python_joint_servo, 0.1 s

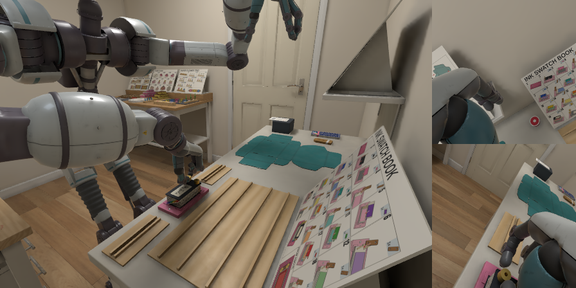R joints 93 45 -97 121 76 -43 -15, 493 9 50, 0 0 -100, 1 100 0, 7, tips 19 39 133, 33 77 135, 9 56 87. L joints 103 53 -46 118 68 -105 51, 660 240 496, 0 0 -100, -100 0 0, 119, tips 22 14 152, 30 -130 154, 6 -130 154. Torso joints 483. Base. Camera 906 -455 412, -51 78 -36, 84 54 -2
right.servo_j([1.624, 0.788, -1.692, 2.117, 1.332, -0.757, -0.262])
right.gripper.move(0.007)
right.move_thumb(0.019, 0.039, 0.133)
right.move_index(0.033, 0.077, 0.135)
right.move_middle(0.009, 0.056, 0.087)
left.servo_j([1.790, 0.917, -0.796, 2.052, 1.183, -1.834, 0.896])
left.gripper.move(0.119)
left.move_thumb(0.022, 0.014, 0.152)
left.move_index(0.030, -0.130, 0.154)
left.move_middle(0.006, -0.130, 0.154)
torso.move(0.483)
base.move(0.000, 0.000, 0.000)

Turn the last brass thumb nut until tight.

right.gripper.move(0.000)
right.move_thumb(0.012, 0.045, 0.133)
right.move_index(0.039, 0.071, 0.135)
